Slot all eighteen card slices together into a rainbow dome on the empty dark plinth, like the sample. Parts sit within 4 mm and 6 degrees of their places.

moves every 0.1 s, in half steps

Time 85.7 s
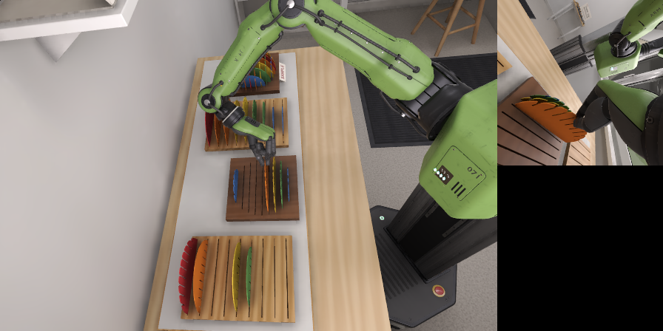C557 R481676361505583445598487489000t515539625i517551626m507544566r490542559e505593405

R502510498500504500500
R502510498
R502508500500500502500
R500508500e498504498
R500510498
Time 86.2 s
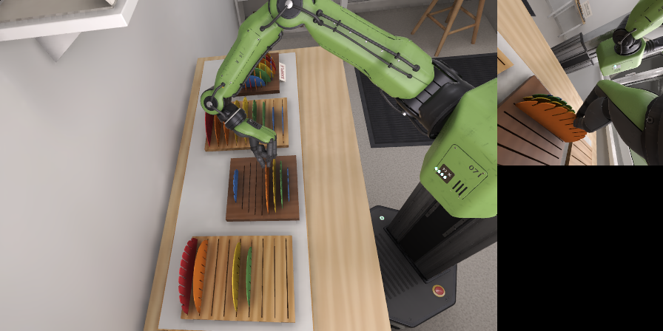C557 R481679361503583445598488487000t515539625i517551626m507544566r490542559e505593405

R500510498
R500504500
hold
Rt502508497
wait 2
R498500502498500500500
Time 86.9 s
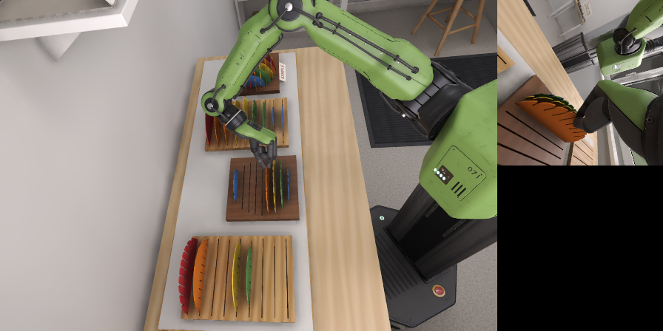C557 R481680361503583445598488487000t515539624i517551626m507544566r490542559e505594405

R496502504
R498502506498502500500
R500502506
R500502502500500498500
R500504498504500500500
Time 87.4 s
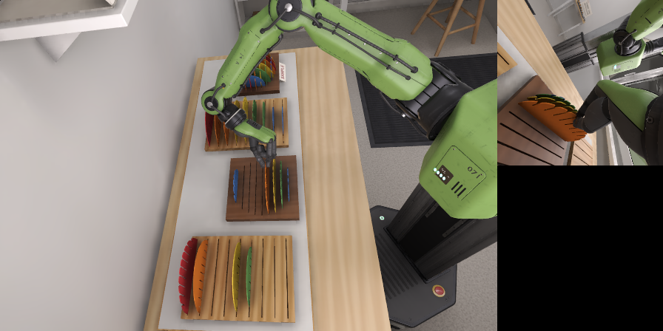C557 R481680362503583444598487487000t515539624i517551626m507544566r490542559e505595406

R500504492506500500500
R500506490506500502500t501506498i500497499
R500506490506500502500t500502500i500499500
R500508492506500502500t500499500i500501500
R500504496504500500500t500498500i500502501
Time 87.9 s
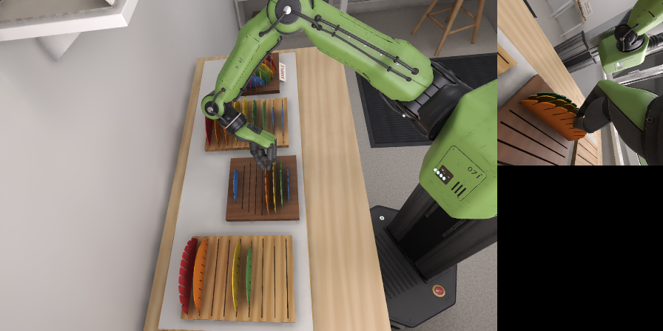C557 R481682360502586448598489486000t515538625i517552626m507544566r490542559e504594403

Rt500497499i500503500
R500488500t500496500i499504501
R498476502500502498500t500495500i499508500m500499504r500499503
R492470508504512494500t500498500m500499505r500499505
R485472517510524492500m500500506r500499505
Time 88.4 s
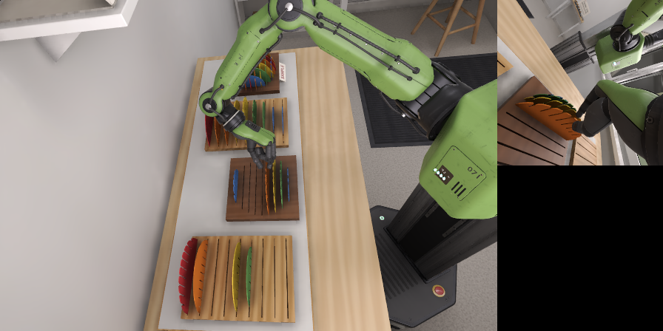C557 R480678361502587450598487482004t515532624i516559626m507543569r490541562e505593404

R477482527517538485500m500499503r500499504
R469492537521552481500m500500502
R467498541521558479500m500500502
R467498541521558477500r500500501
R471498541519558473500
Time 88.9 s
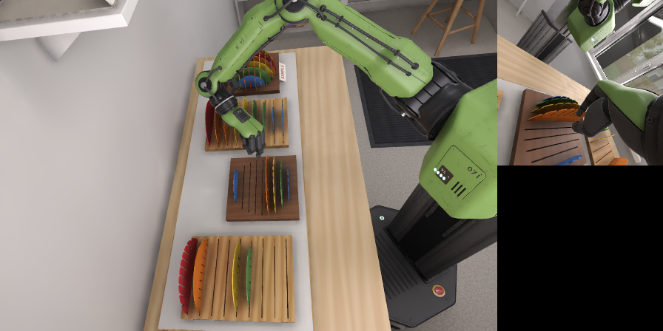C557 R472676371499594466576479439004t515533624i516561626m507543574r490540566e509596413

R473500541517558471500
R475500541515558471500
R477498539513558470500
R479498539509558468500
R479500539507558468500
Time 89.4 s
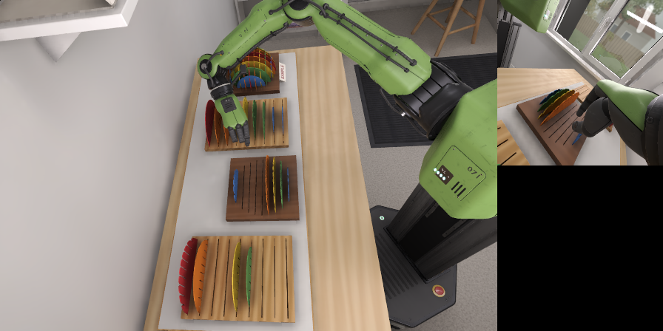C557 R466675381509597476532474409004t515533624i516561626m507543574r490540566e513603422

R481500539505556466500
R481500539503556464500
R483500539501556464500
R483500539499554462500
R485502537497554462500
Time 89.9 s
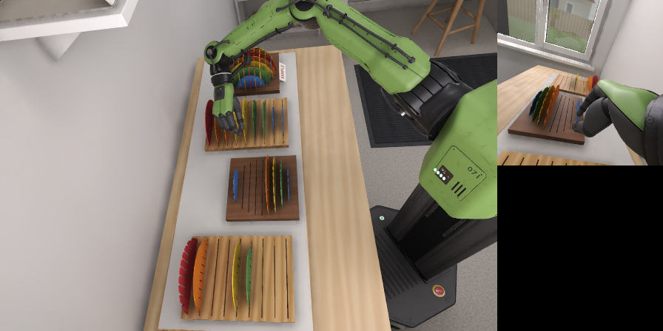C557 R462675393528590467468477408004t515533624i516561626m507543574r490540566e518610430

R483502537493554462500
R483502539491552460500
R485504541491552460500
R485506539489552460500
R485504539485550461500
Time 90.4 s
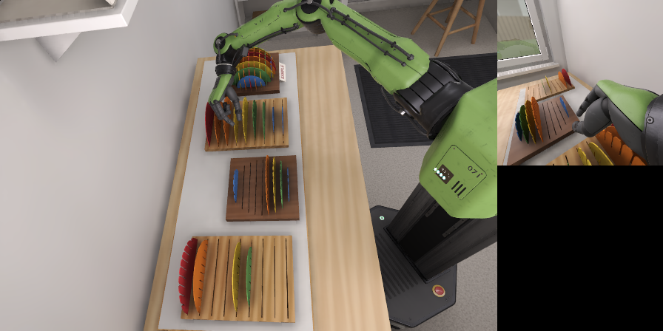C557 R458675402537574444423491437004t515533624i516561626m507543574r490540566e523617435

R487508538485546463500
R487506534485538469500
R489506524489528476500
R493504516491518484500
R496502506496508492500
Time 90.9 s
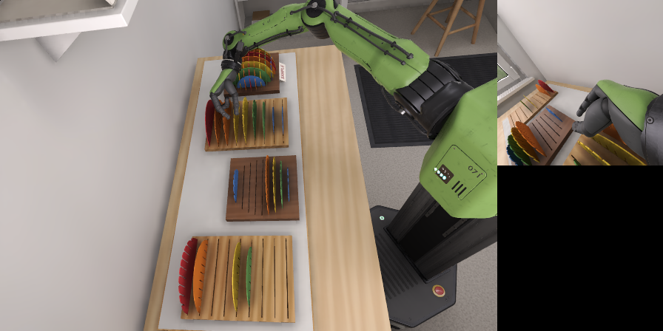C557 R455676410533557424407507465004t515533624i516561626m507543574r490540566e526624438

hold
hold
R502498500500500500500
hold
Re500496500
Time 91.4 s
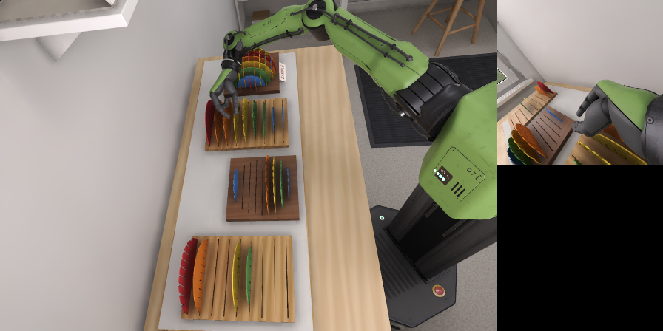C557 R455676410533555424406508466004t515533624i516561626m507543574r490540566e526625438

R500494498e500490500
R500482498e500480500
R500470500e500470500
R502458500e500462500
R502448498e498454498
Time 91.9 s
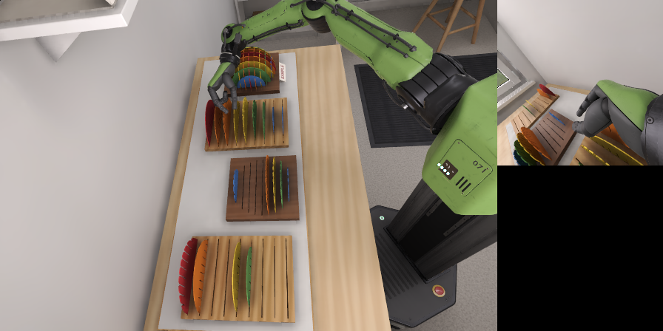C557 R455670410533555424406508466004t515533624i516561626m507543574r490540566e526619438

R502448498e498452500
R502452500e500454500
R502456500e500456500
R502454500e500456500
R502456498e500456500
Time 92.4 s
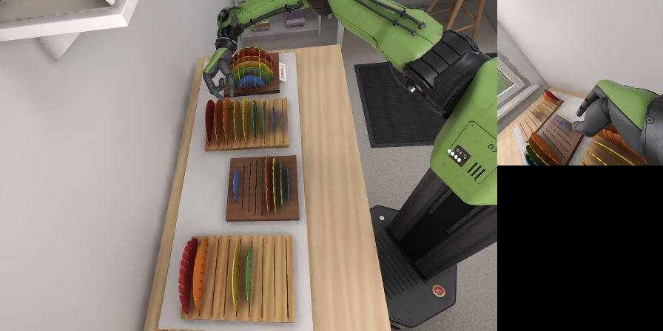C557 R455656410533555424407508465004t515533624i516561626m507543574r490540566e526606438

R500454498e500454500
R502452498e500454500
R502452500e500454500
R502454500e500456500
R502454500e500456500
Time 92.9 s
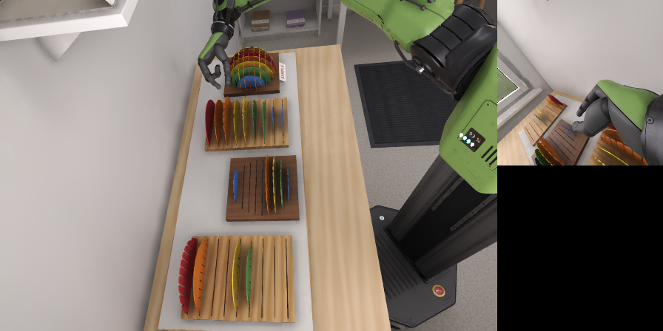C557 R455643410533555424407508465004t515533624i516561626m507543574r490540566e526593438

R502458498e500456500
R500464498e500458500
R500476498e502470502
R500488500e502484500
hold
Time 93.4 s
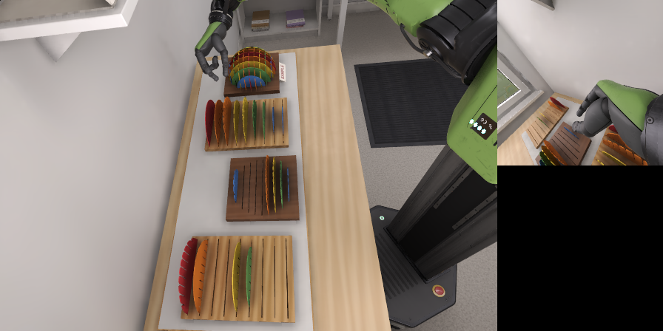C557 R455637410533556424406508466004t515533624i516561626m507543574r490540566e527585438

hold
hold
hold
B500500499
B500500490
R500500500 B500500474
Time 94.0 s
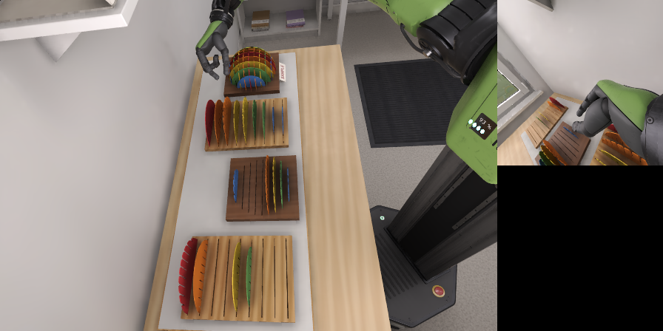C557 R456637412531556423406508467004t515533624i516561626m507543574r490540566e527585439

R502500502 B500500459
R504500506 B500500457
B500500467
hold
R496498492
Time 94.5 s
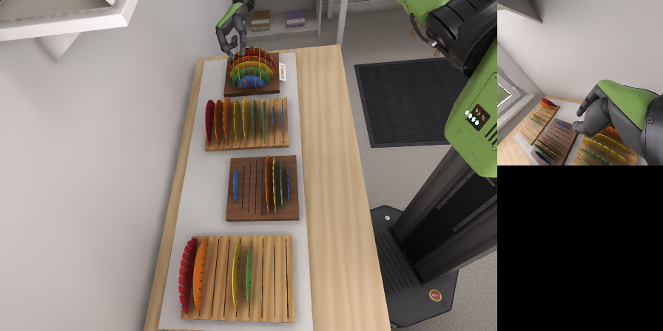C557 R466637429523555420403508478004t515533624i516561626m507543574r490540566e541585448

hold
hold
hold
R502500502
hold
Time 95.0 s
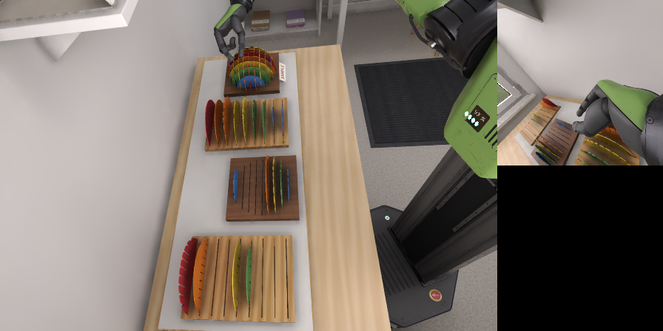C557 R465637428523556420403508478004t515533624i516561626m507543574r490540566e540585447

hold
R498514498502502500500
R500534498502506502500
R500560498504512504500
R500580496508516504500
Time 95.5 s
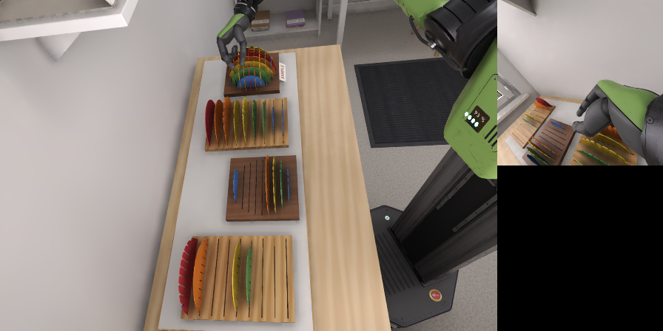C557 R465646427517558420402507484004t515533624i516561626m507543574r490540566e541588448

R504594494510518502500
R510600494512520502500
R516604495514520501500
R522600497516520501500
R524592497516518501500
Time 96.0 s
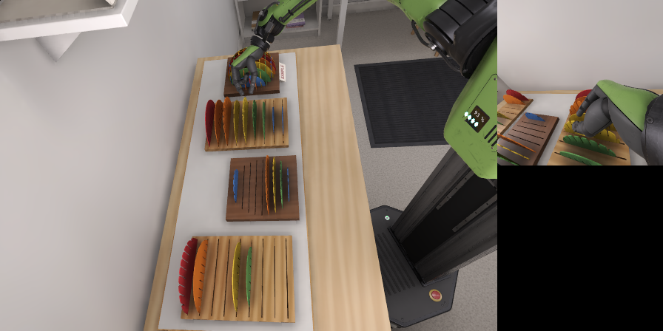C557 R468673426503567426400507503004t515533624i516561626m507543574r490540566e548597451

R524578497516518499500
R516558497514514499500
R510540498510512502500
R504528498508510504500
R502520500506508504500
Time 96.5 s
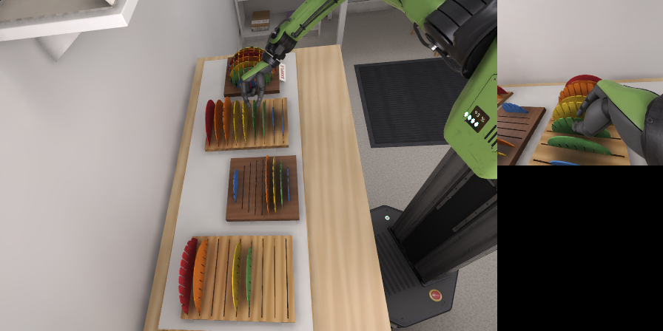C557 R471686426493574433401504515004t515533624i516561626m507543574r490540566e554604452

R500510500504504502500
hold
R500500498
Rt500504500i500494499
hold
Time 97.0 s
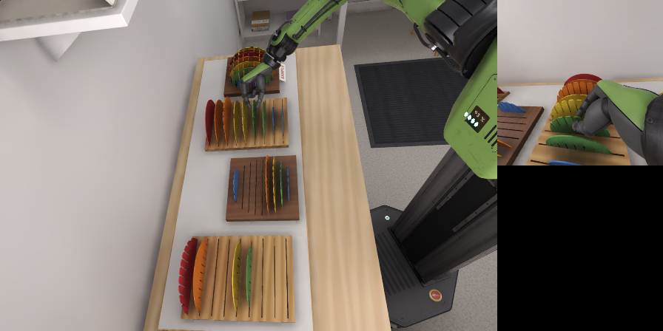C557 R471687426492575434401504516003t515534624i516560626m507543574r490540566e554605452

Rt500504500i501494500
R500500500t500504500i501496500
Rt500504500i501495500
Rt500504500
Rt500501499i500498499
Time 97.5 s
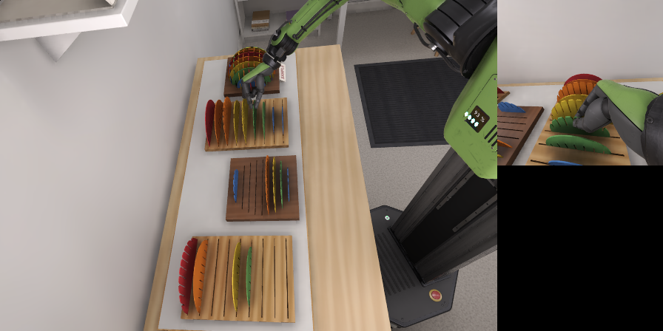C557 R471687426492575434401504516000t515539625i517553626m507543574r490540566e554605452

Rt500505498i500494497m500500498r500500498
Rm500500497r500500497
Rt501506498i501495498m500500497r500500497
Rm500500497r500500497
Rm500500497r500500497
Rm500500497
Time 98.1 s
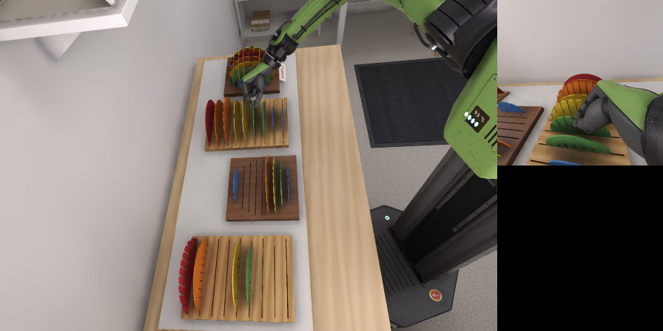C557 R471687426492575434401504516000t515540624i517553625m507544570r490540561e555605452

R500498500m500500497r500501498
R500492500e500492500
R500478500e500478500
R500462500e500464500
R502450498e498454500
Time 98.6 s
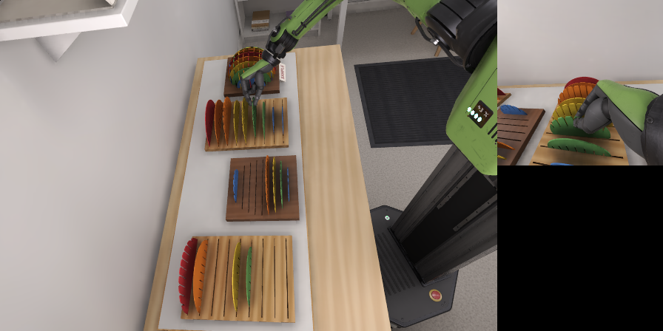C557 R471684426492575434401504516000t515540624i517553625m507544567r490541560e554600452

R502444498e496450500
R502444500e496450500
R502448500e498452500
R504452500e500456500
R504452498e500456500
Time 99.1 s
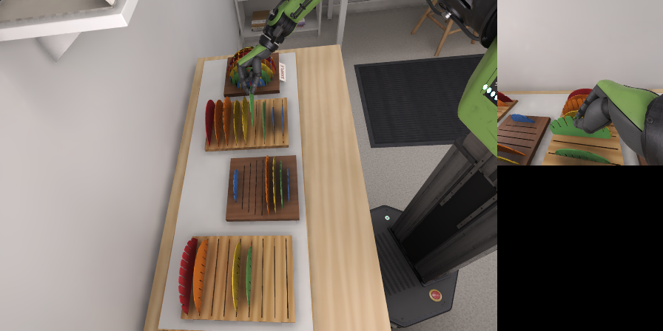C557 R471669426493575434401504515000t515540624i517553625m507544567r490541560e554587452

R504452498e500456500
R504454498e502458500
R504464500e506464500
R502480500e506480500
hold
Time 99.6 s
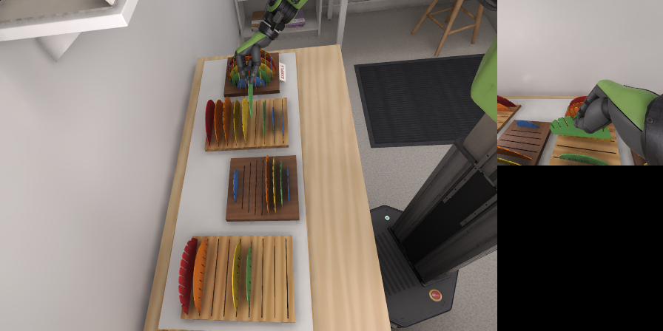C557 R471659426492575434401503516000t515540624i517553625m507544567r490541560e555577452

hold
hold
hold
hold
B500500506
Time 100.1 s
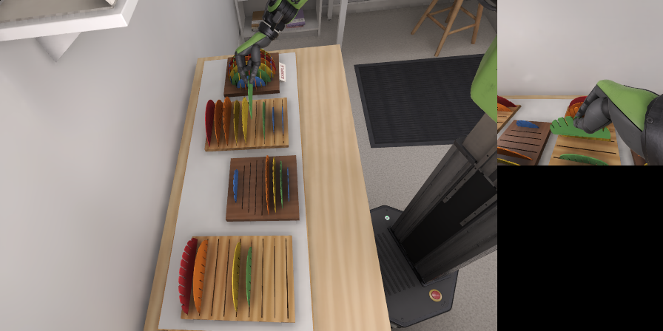C557 R471659426492575434401504516000t515540624i517553625m507544567r490541560e554577452

B500500520
R500500498 B500500538
R498500496 B500500553
R498498494 B500500561
B500500561
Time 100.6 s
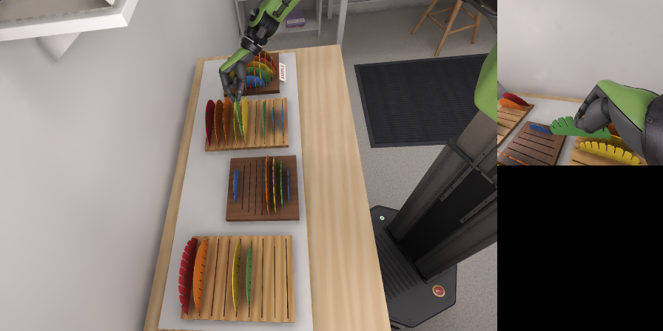C557 R459659406502575434400504501000t515540624i517553625m507544567r490541560e538577443

B500500554
B500500541
R502500502 B500500523
hold
R502500504
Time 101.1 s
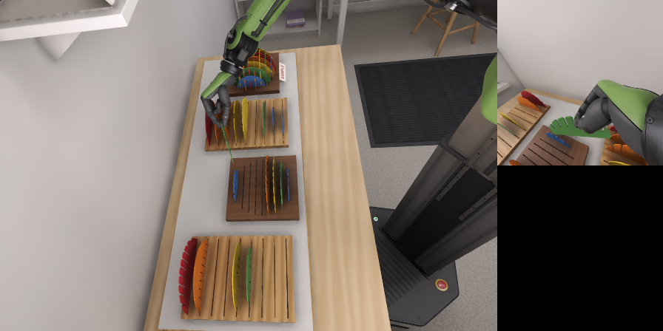C557 R452659386510575435401504489000t515540624i517553625m507544567r490541560e525577433

hold
hold
hold
hold
R500498488502504498500
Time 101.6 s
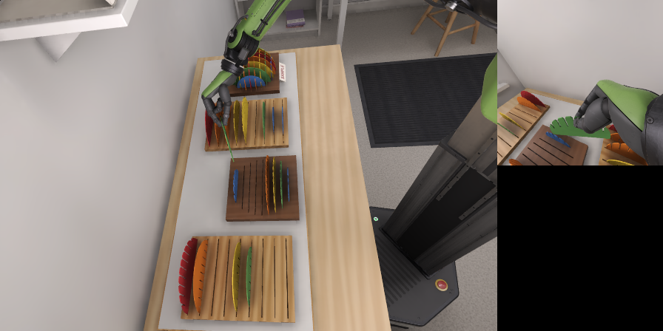C557 R452659387510575435401504489000t515540624i517553625m507544567r490541560e525577434

R497498472502508496500
R498494452504512492500
R500492436506518490500
R507488426506522490500
R517486425506522492500
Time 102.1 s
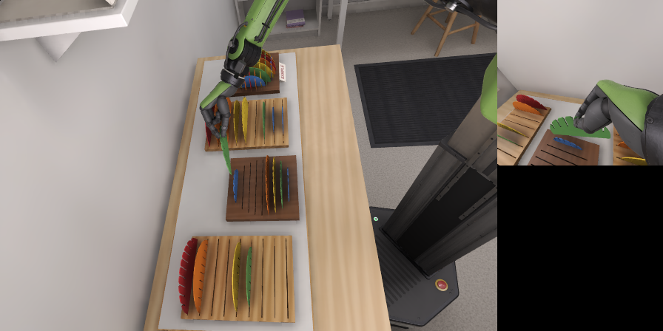C557 R452658376507576436401510500000t515540624i517553625m507544567r490541560e520571432

R524484433506522494500
R526486447504520496500
R521490463502514496500
R515492475502508498500
hold
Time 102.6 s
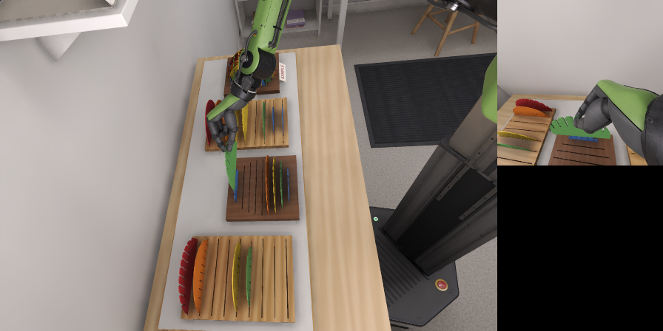C557 R457655361500579438403515518000t515540624i517553625m507544567r490541560e515565428

R502498496
hold
hold
R500504500
R500514500e498512498
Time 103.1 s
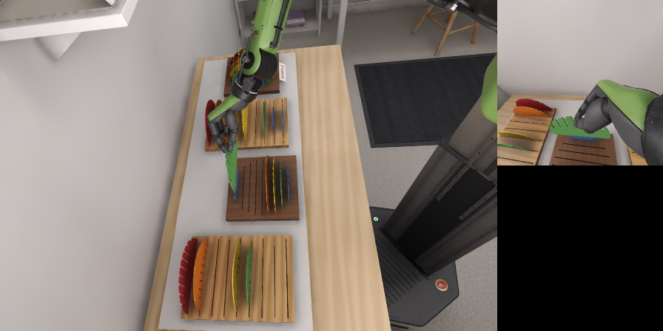C557 R458655361500579438403515518000t515540624i517553625m507544567r490541560e515565428

R500530500e498528498
R500544500e498540500
R498556498e500546500
R498556498e500546500
R498552496e500544500
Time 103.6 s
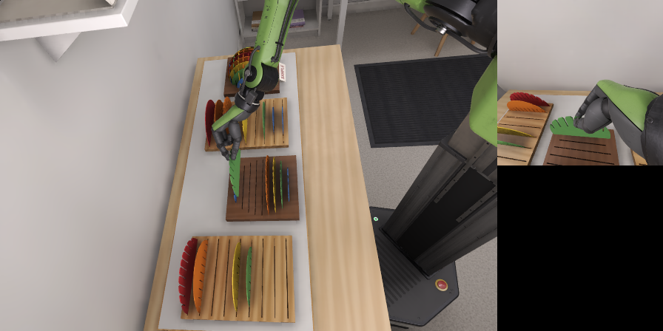C557 R458666361501579438403515518000t515540624i517553625m507544567r490541560e515575428

R498552494e500544500
R498552494e500544500
R498550494e500544500
R496546494500502500500e498542498
R496534496e496536496
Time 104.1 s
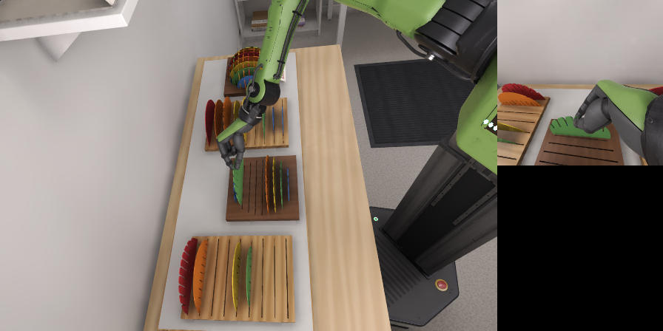C557 R458677361501579438403515518000t515540624i517553625m507544567r490541560e515588428

R498518496e498518498
hold
Rt500505499r500501499
hold
hold
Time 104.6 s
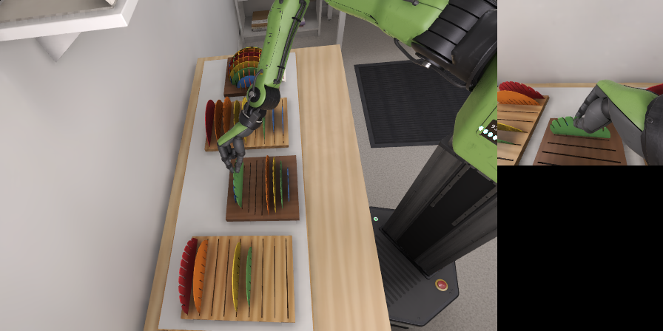C557 R458681360500579438403515519000t515540624i517553625m507544567r490542559e515590428

R502504504500500504500
R506506504500498508500
R510508502500498512500
R512508500500500512500
R510508500498500510500
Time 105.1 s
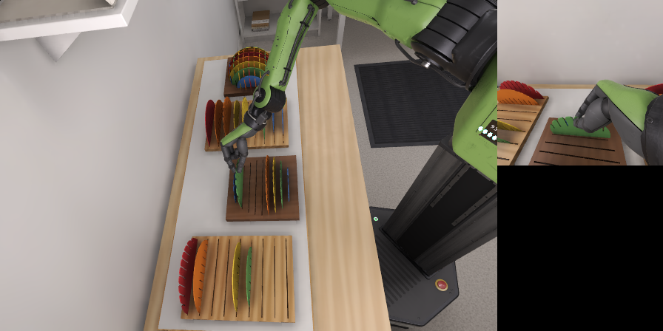C557 R459682361495579439402508518000t515540624i517553625m507544567r490542559e522599432

R508510500498500508500
R506510500500500506500
R504508498500500506500
R502504498
hold
